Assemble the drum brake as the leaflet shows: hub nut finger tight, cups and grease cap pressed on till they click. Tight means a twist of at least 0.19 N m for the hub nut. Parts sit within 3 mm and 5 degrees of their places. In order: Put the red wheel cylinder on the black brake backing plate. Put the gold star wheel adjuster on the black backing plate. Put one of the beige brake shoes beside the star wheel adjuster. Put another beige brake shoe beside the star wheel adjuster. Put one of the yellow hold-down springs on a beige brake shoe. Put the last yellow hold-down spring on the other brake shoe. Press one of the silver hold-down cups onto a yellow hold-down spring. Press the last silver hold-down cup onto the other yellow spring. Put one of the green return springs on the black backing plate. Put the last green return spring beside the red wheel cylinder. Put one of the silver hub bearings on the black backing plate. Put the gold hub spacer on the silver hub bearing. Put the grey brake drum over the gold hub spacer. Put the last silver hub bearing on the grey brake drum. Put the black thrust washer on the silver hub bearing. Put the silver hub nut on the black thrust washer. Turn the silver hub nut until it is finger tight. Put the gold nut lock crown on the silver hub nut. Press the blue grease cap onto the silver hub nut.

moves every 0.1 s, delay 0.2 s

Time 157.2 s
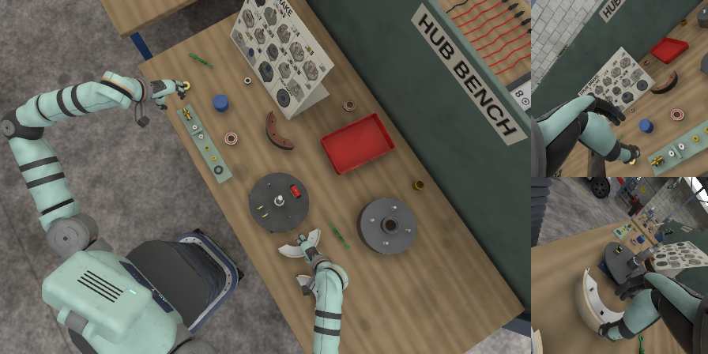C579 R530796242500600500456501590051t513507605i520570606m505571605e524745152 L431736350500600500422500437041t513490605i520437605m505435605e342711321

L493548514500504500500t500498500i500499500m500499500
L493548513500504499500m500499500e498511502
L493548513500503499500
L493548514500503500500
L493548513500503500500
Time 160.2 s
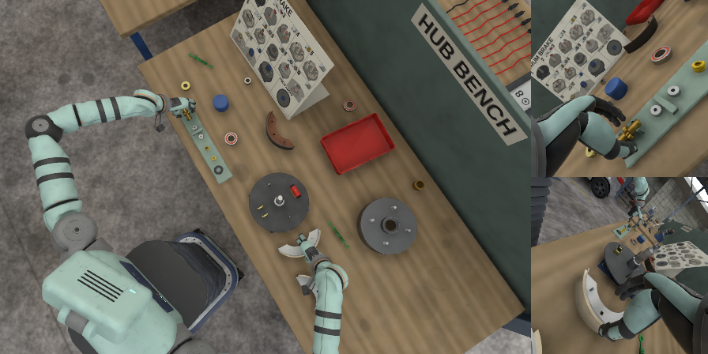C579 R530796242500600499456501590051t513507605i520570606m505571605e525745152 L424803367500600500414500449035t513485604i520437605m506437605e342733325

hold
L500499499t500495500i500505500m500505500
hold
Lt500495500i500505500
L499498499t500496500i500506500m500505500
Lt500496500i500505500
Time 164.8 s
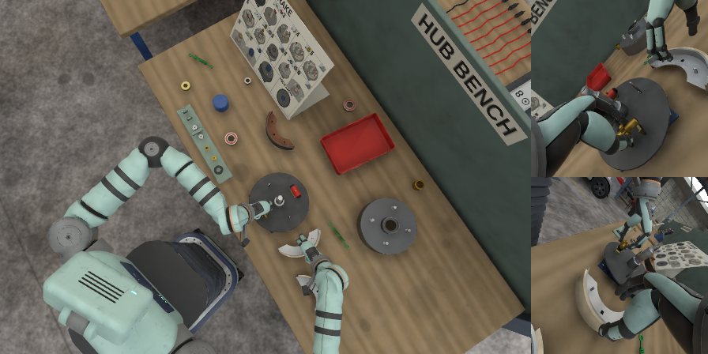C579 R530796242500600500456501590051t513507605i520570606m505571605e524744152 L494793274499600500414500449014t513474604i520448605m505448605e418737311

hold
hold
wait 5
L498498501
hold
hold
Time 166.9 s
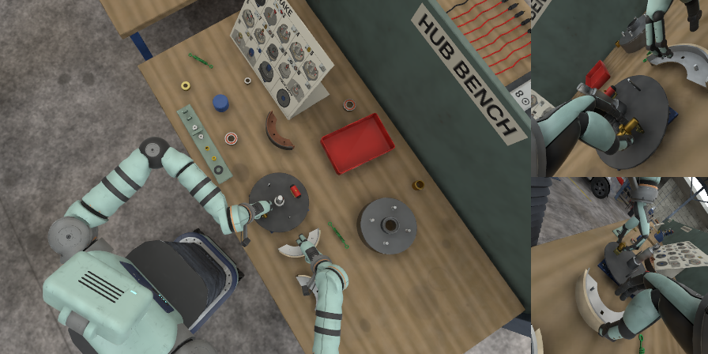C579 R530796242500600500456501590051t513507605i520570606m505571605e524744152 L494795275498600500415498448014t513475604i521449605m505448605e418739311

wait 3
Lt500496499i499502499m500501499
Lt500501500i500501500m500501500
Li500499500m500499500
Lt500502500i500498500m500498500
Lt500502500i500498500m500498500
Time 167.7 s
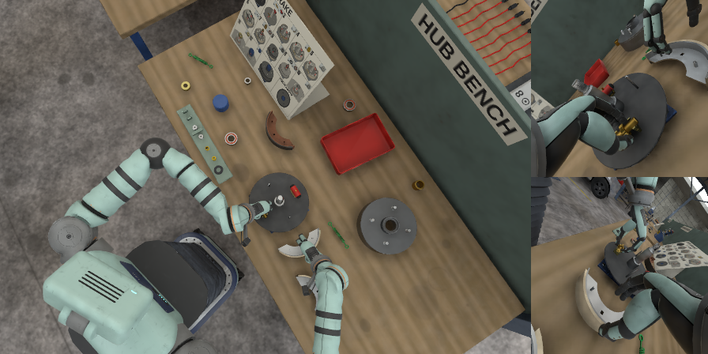C579 R530796242500600500456501590051t513507605i520570606m505571605e524744152 L494797275498600500415498448015t513475604i521448605m505447605e418739311

Lt500503500i500497500m500497500
Lt500505500i500493500m500493500
Li499492500m500492500
Lt500503500i499492499m500492500
L499499500i499497500m500497500
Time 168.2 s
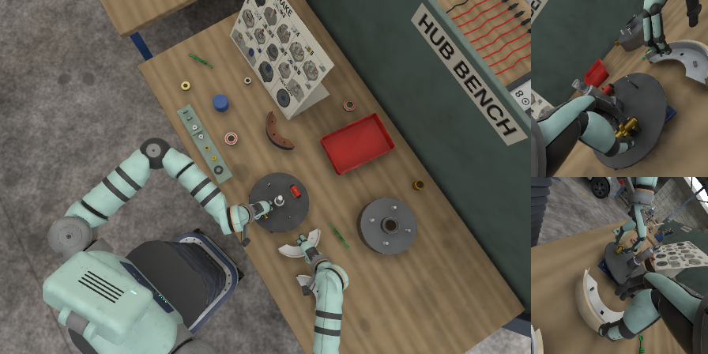C579 R530796242500600500456501590051t513507605i520570606m505571605e524744152 L494797275498600500415498448025t513480604i521442605m505442605e418739311

Li500501500m500501500
hold
hold
R499506500 L496487502
R499514500 L492477505500501500500
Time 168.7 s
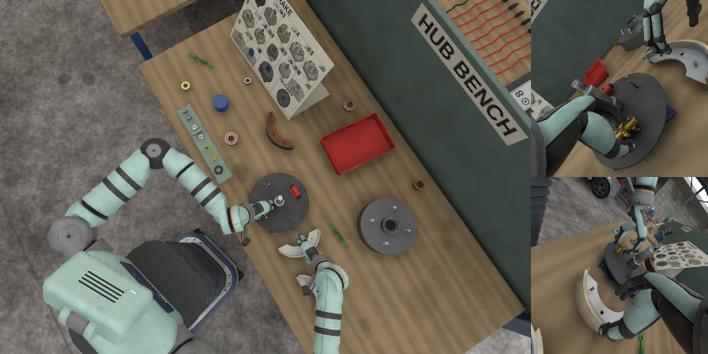C579 R530796242500600500456501590051t513507605i520570606m505571605e524744152 L494797275498600500415498448030t513482604i520439605m505439605e418740311

R498516500 L480477516500503500500
R498515501 L468480526500504500500
R498512501 L462481532500504500500
R499508500t500503500i500498500m500497500 L461482533500505500500
R499503500t500506500i500496500m500495500 L461482532500505500500
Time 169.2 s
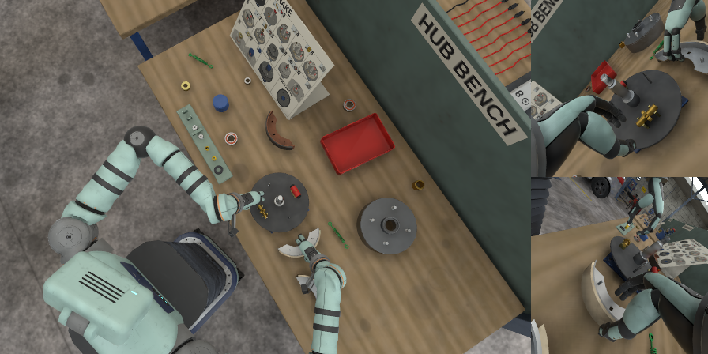C579 R530804242500600499456501590051t513507605i520570606m505571605e524748153 L484787283499600500413499451030t513482604i520439605m505439605e409734318

Ri500496500m500495500 L461481532500505501500
R499499499500499500500t500505500i500495500m500495500 L461481532500505501500
Rt500504500i500495500m500495500 L460482533500505501500
Rt500504500i500495500m500495500 L460482533500505500500
Rt500504500i500495500m500495500 L461481533500505500500
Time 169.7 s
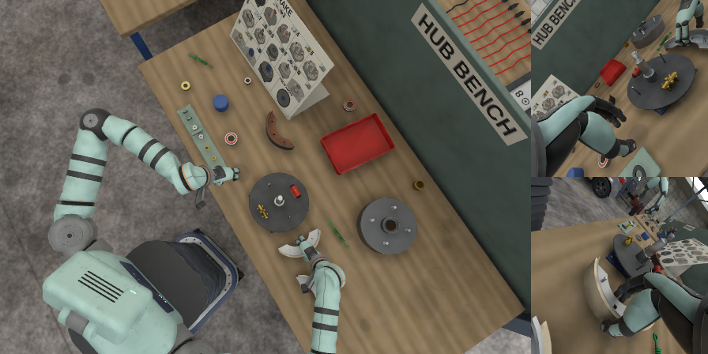C579 R530806242500600500456500590039t513513605i520565606m505565605e524750153 L464778301500600500408500460030t513482604i520439605m505439605e381728329

Rt500500499i500499500m500499500 L461481533500505501500
Rt500507499i500497499m500497499 L462482532500505501500
Rt501514497i500494498m500494497 L463482530500504500500
Rt501519496i499491498m500492497 L466483528500504500500
Rt501517496 L474487522500503500500
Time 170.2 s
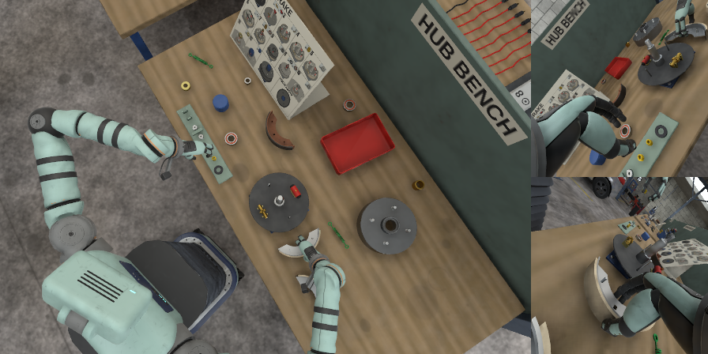C579 R530806242500600500456500590034t513515604i520562605m505562605e524750153 L443768319500600500405500469030t513482604i520439605m505439605e350722327

Rt501518496i499491498m499491497 L482491515500502500500
R499498500 L491494507
Rm499492498
hold
L499499499
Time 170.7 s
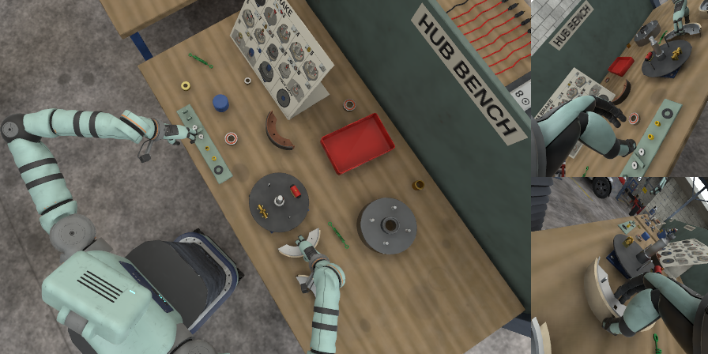C579 R530806242500600499456501590032t513516604i519561605m505561605e524750153 L433763328500600500404500473030t513482604i520439605m505439605e336718321

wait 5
L500499499
hold
hold
hold
R499488499
R499477500
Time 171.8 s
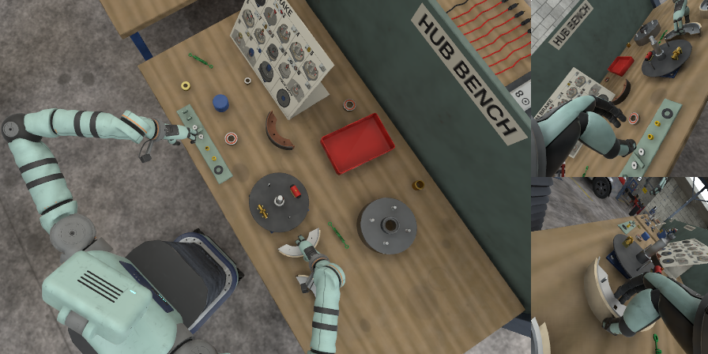C579 R530806242500600499456501590032t513516604i519561605m505561605e524750153 L433764328500600500404500473030t513482604i520439605m505439605e337718321

R496469506
R492465512500499500500
R487469524500498500500
R483475534500497500500
R481477539500496500500
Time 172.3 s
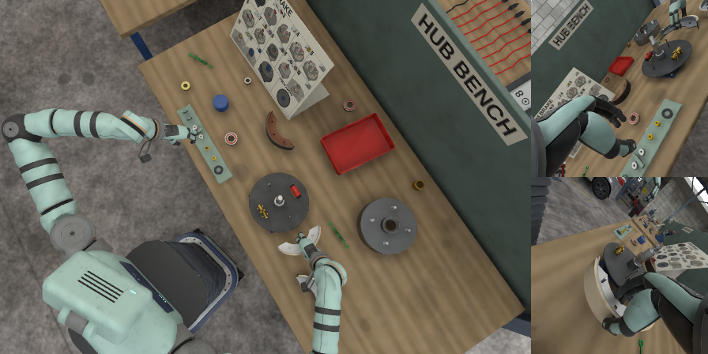C579 R528793247500600500455501589032t512516604i519561605m505561605e526745158 L433763328500600500404500473030t513482604i520439605m505439605e337718321

R481478538500496500500e503495540
R483487532e501496534
R486497524501498499500
R492504513
R497506504
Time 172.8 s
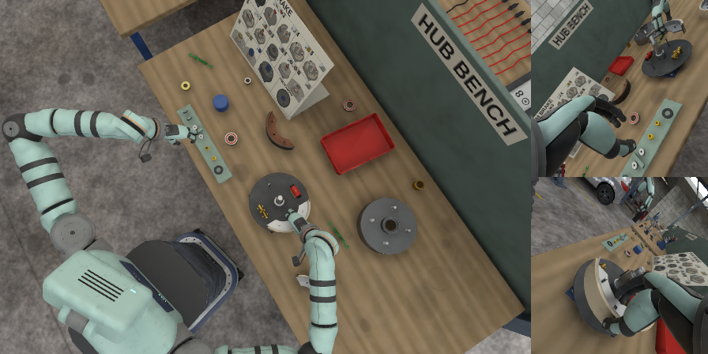C579 R519784265500600498450501587032t512516604i519561605m505561605e527743174 L433764328500600500404500473030t513482604i520439605m505439605e337718321

R499506499
R499503498
hold
hold
hold
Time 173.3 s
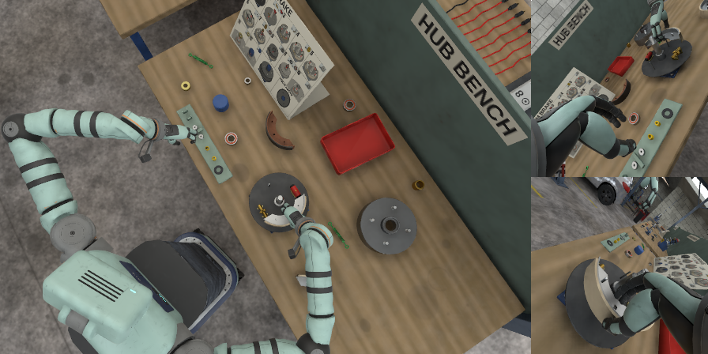C579 R517788269501600499449501586032t512516604i519561605m505561605e527746177 L433764328500600500404500473030t513482604i520439605m505439605e337718321

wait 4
R500501499501500500500
R500504499502500500500
R499506499502500500500
R499508499
R500510498
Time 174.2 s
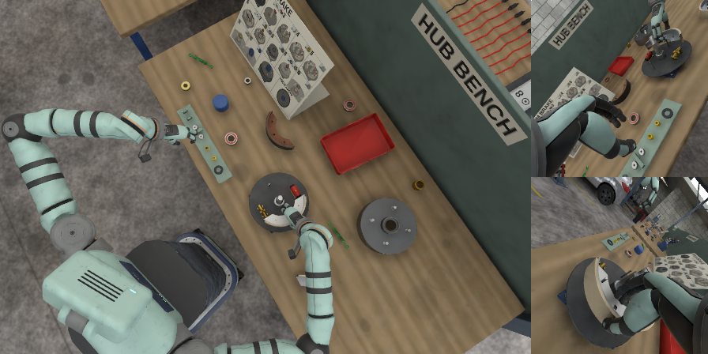C579 R517790269501600501449500586032t512516604i519561605m505561605e527748177 L433764328500600500404500473030t513482604i520439605m505439605e337718321

R500510498
R499507499
R499505499
R499503499
R499501500
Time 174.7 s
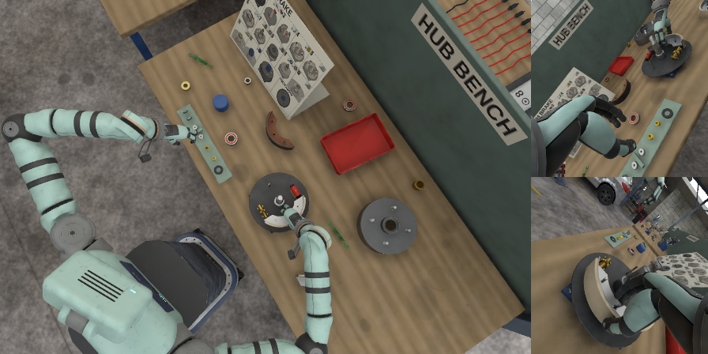C579 R517796268501600501449499586032t512516604i519561605m505561605e526751176 L433764328500600500404500473030t513482604i520439605m505439605e337718321

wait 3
R499498499t501509499i500496500m500495499
Rt501500500i500499500m500499500
Rt500499500i500501500m500501500
Rt500499500i500502500m500502500
Rt500499500i500502500m500502500
Rt500498500i500503500m500503500
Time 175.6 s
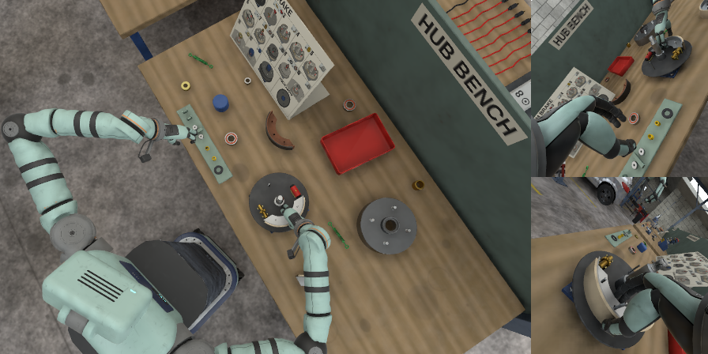C579 R517797269501600501449499586037t512514604i520563605m505563606e526751177 L433764328500600500404500473030t513482604i520439605m505439605e337718321

Rt500495500i500505500m500506500
Rt500496500
Ri500503500
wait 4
R500487499
R500475498500501500500t500498500i500503500m500502500
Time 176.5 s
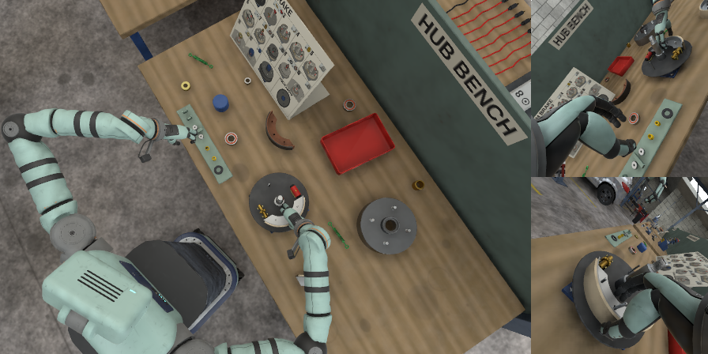C579 R517797269501600501449499586047t512510604i520568605m505569606e526751177 L433764328500600500404500473030t513482604i520439605m505439605e337718321

R501470494500504500500
R503471489499508500500
R506482482498513500500
R509495477498516499500
R510501475499518499500
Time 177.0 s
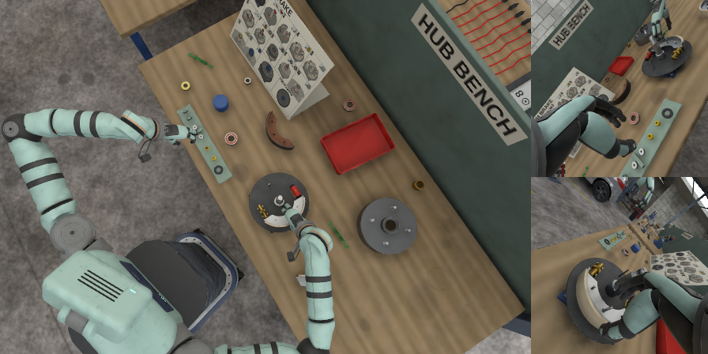C579 R518786266501600501455500589050t512508604i520571605m505571606e527745174 L433764328500600500404500473030t513482604i520439605m505439605e337718321

R510501475499518500500
R509501475498518500500
R509501476498518500500
R509501476498518500500
R509501475498518501500
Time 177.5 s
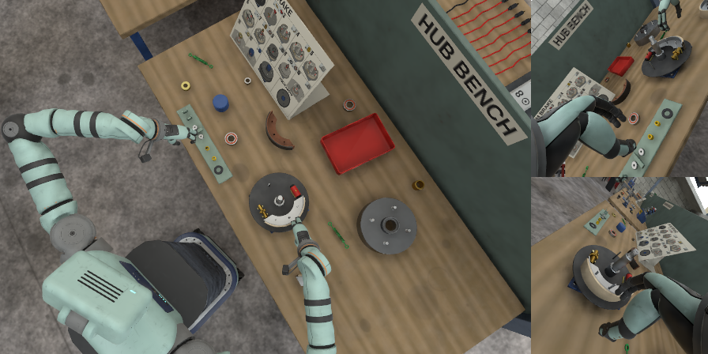C579 R524786252502600497490503599051t512508604i520571605m505571606e526737156 L433764328500600500404500473030t513482604i520439605m505439605e337718321

R509501475498518501500
R510501476498518500500
R510501476498518500500
R509501475498518501500
R509500475498518501500
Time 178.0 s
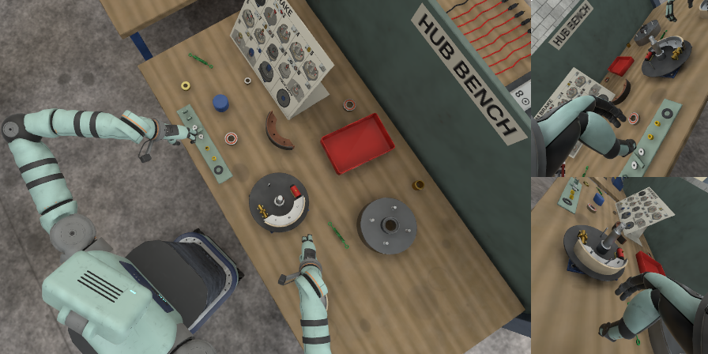C579 R529787240499600494521506598051t512508604i520571605m505571606e523732147 L433764328500600500404500473030t513482604i520439605m505439605e337718321

R509501476498518501500
R509501476499518501500
R509501475499518501500
R509501475498518501500
R509501475498518501500
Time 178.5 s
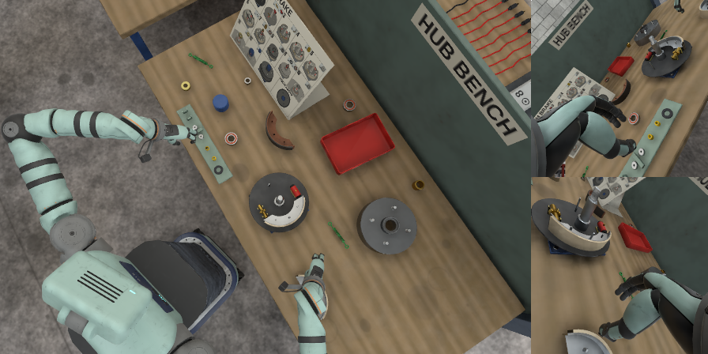C579 R534788227495600492553509584051t512508604i520571605m505571606e519726138 L433764328500600500404500473030t513482604i520439605m505439605e337718321

R510501476498518501500
R510502476499518501500
R508506478499516501500
R506510481499513501500
R504513488499509500500
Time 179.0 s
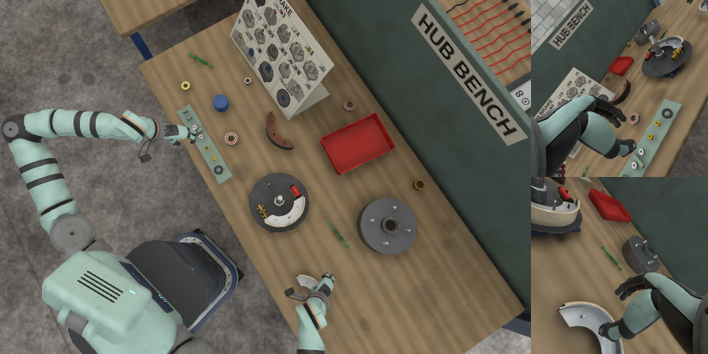C579 R540790213490599492578513561051t512508604i520571605m505571606e514721132 L433764328500600500404500473030t513482604i520439605m505439605e337718321

R501513495
R500509499
R499504500500500500500
hold
R499499499
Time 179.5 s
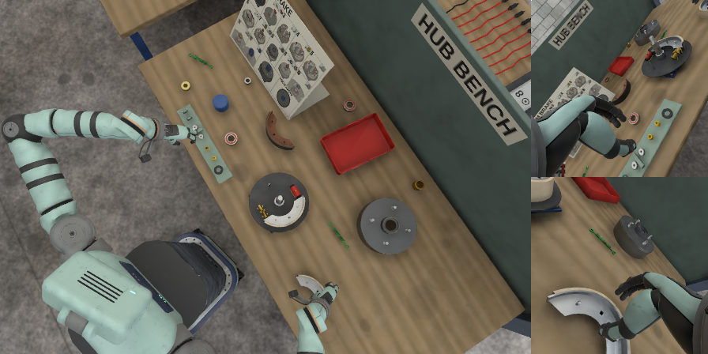C579 R542796208488599493586514549051t512508604i520571605m505571606e514722131 L433764328500600500404500473030t513482604i520439605m505439605e337718321

hold
hold
hold
R499507500
R500514500
R500516499
